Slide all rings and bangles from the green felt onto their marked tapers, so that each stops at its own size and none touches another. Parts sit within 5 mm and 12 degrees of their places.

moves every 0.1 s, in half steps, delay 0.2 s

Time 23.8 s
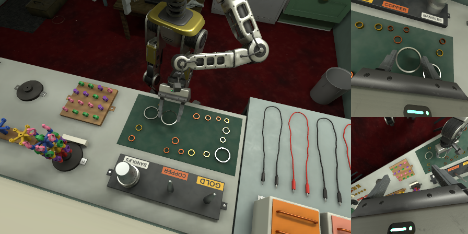C561 R452593396500600500586500450110e410551454 L491674345482571432403500526065e570640398

L457440428
L454446426
L454450424
L452454420
L452460418
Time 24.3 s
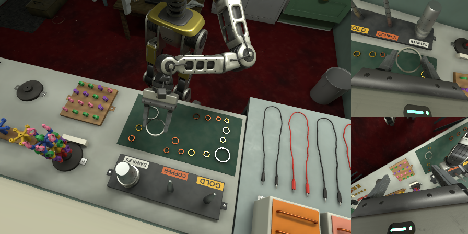C561 R452593396500600500586500450110e410551454 L479658325482571432403500526065e553635387

L449470417
L449480417
L452494420
L457504428
L466510443
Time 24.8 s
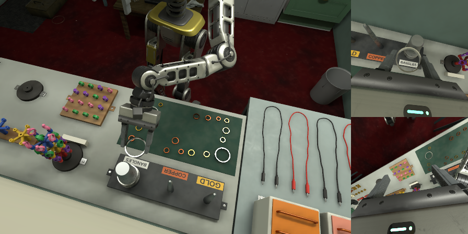C561 R452593396500600500586500450110e410551454 L466650302482571432403500526065e531626380

L478510462
L490508481
hold
hold
hold
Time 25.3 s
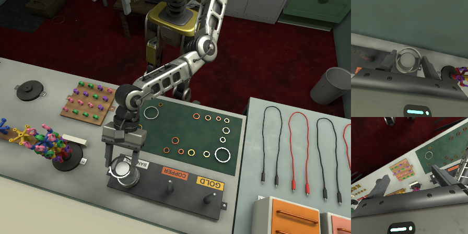C561 R452593396500600500586500450110e410551454 L459651291482571432403500526065e519620380

hold
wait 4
L502506500
L502514498
L500528498
L498540500
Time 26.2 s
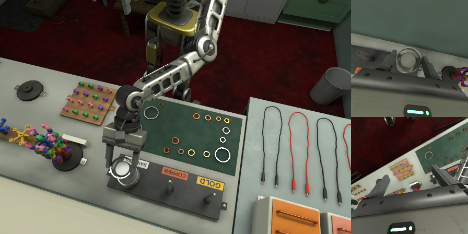C561 R452593396500600500586500450110e410551454 L459653291482571432403500526065e519621380

L500550502
L502556500
L500550500
L500540500
L500526500
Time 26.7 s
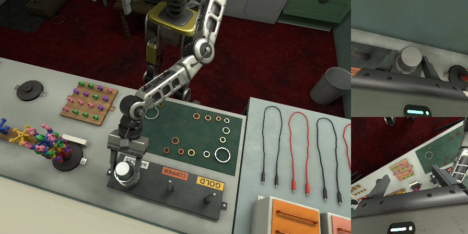C561 R452593396500600500586500450110e410551454 L459666291482571432403500526065e517625383

L500518500
hold
hold
hold
L500502500500500500510
L500502500500500500508
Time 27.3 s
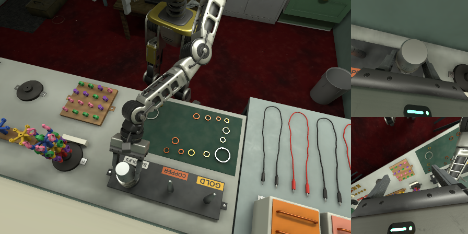C561 R452593396500600500586500450110e410551454 L459670291481571432404500526065e516626383

hold
L500500500
L503500510
L507500529
L513504553
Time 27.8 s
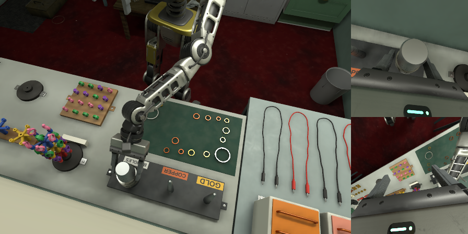C561 R451593396500600500586500450110e410551454 L459670292481571432404500526073e518627383

L518506575
L521508588e570550521
L520510595
L520512595
L520514595
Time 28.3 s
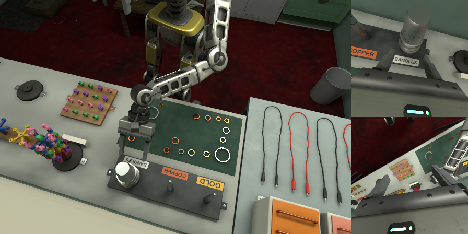C561 R452593396500600500586500450110e410551454 L464672313481570432404500526073e536639388

L520516595
L520518595
L520520595
L518520595
L517522589
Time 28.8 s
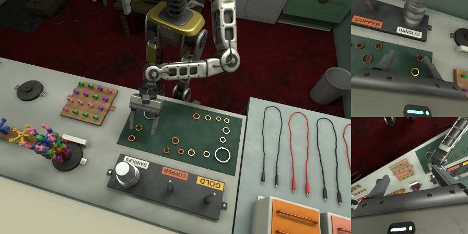C561 R452593396500600500586500450110e410551454 L469676339481570432404500526073e549646395

L516524581
L513526565
L508526543
L504520522
L501510508
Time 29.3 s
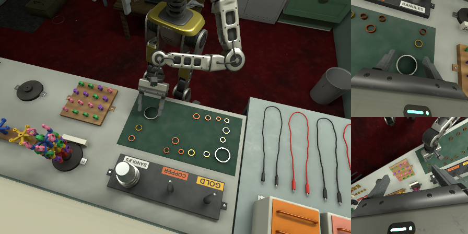C561 R452593396500600500586500450110e410551454 L473683358481570431404500526073e555651402

hold
hold
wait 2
L500512500
L500522500
L500522500
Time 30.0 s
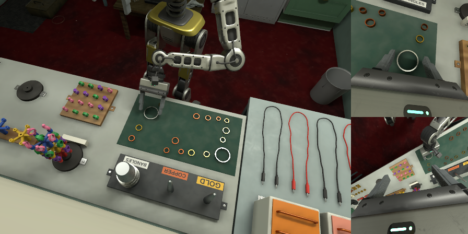C561 R452593396500600500586500450110e410551454 L473685359481571432404500526073e555652402

L500516500
L500510500
hold
hold
L500500502500500500460
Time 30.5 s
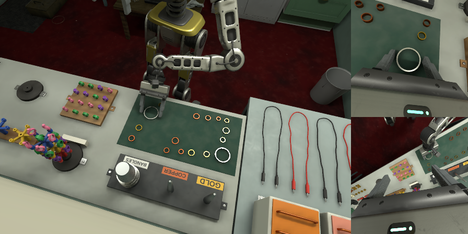C561 R452593396500600500586500450110e410551454 L473689359481571432403500526073e555652403

L500500500500500500460
L500500500500500500460
L500500500500500500490
L500498498500500500490
L499480494500500500490
L496458484e495494490
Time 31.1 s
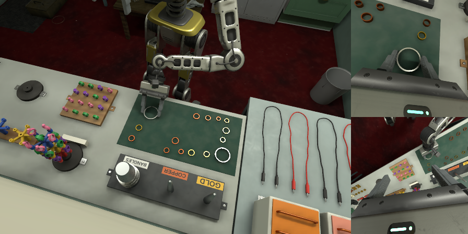C561 R452593396500600500586500450110e410551454 L473689359482571432404500526061e555652403

L493442467
L489430449
L487428435
L485432429
L484436425
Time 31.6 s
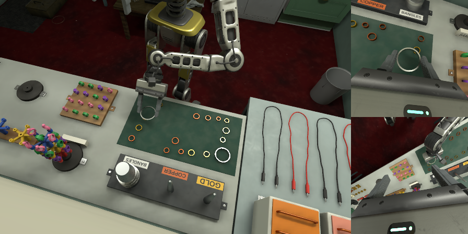C561 R452593396500600500586500450110e410551454 L471673348482571432404500526061e551647397

L484440421
L482444419
L481448415
L481454413
L481460409
